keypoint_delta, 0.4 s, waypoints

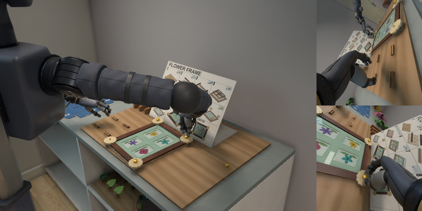R 95 678 1090, 0 100 0, -37 0 93, 16, tips 15 31 124, 24 63 125, 6 63 125, -10 40 66, -21 39 59. L -309 672 1285, 50 82 28, -84 38 39, 48, tips 15 -15 124, 23 -78 125, 6 -79 125, -10 -40 66, -21 -39 60. Base. Camera 748, -2 44 90, 100 5 0

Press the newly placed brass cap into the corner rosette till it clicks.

R500500500497500507503500493t500503500i500497500m500495500r500500500l500500499 L500500500496502502504498498t501501500i500499500m500500500r500500500l500500500 B500500500
